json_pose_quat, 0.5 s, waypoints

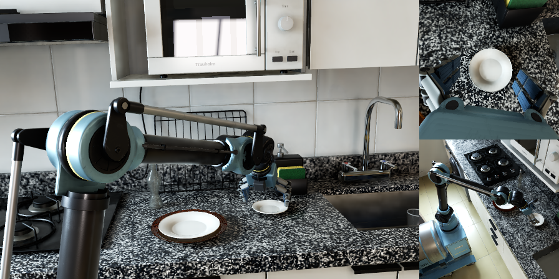R 875 -493 46, 53 -23 -82, -41 -91 0, 120. Camera -305 -233 518, 97 -7 -22, -8 -100 -3
{"arm": {"position": [0.875, -0.493, 0.046], "rotation": [0.061, 0.933, -0.199, 0.295], "gripper": 0.120}}

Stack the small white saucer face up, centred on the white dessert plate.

{"arm": {"position": [0.898, -0.512, 0.024], "rotation": [0.063, 0.932, -0.199, 0.296]}}
